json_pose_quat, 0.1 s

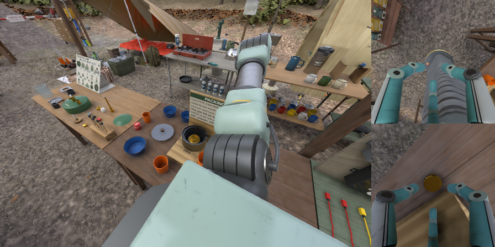R 31 -673 79, 0 12 -99, -35 93 11, 68, tips 0 -42 146, 36 21 147, -36 21 147. L 353 329 384, 0 0 -100, 86 -50 0, 40, tips 0 28 147, 24 -14 147, -24 -14 147. Base. Head -59 45. Camera 65 -70 673, 36 -61 -71, -86 -51 0
{"right": {"position": [0.031, -0.673, 0.079], "rotation": [0.013, -0.178, 0.982, 0.060], "gripper": 0.068, "thumb": [0.000, -0.042, 0.146], "index": [0.036, 0.021, 0.147], "middle": [-0.036, 0.021, 0.147]}, "left": {"position": [0.353, 0.329, 0.384], "rotation": [0.001, -0.867, -0.499, 0.001], "gripper": 0.040, "thumb": [0.000, 0.028, 0.147], "index": [0.024, -0.014, 0.147], "middle": [-0.024, -0.014, 0.147]}, "base": [0.000, 0.000, 0.000], "head": [-1.030, 0.787]}

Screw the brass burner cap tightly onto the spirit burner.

{"right": {"position": [0.030, -0.673, 0.037], "rotation": [0.014, -0.179, 0.982, 0.059], "thumb": [0.000, -0.042, 0.147], "middle": [-0.037, 0.021, 0.147]}, "left": {"thumb": [0.000, 0.027, 0.147]}}
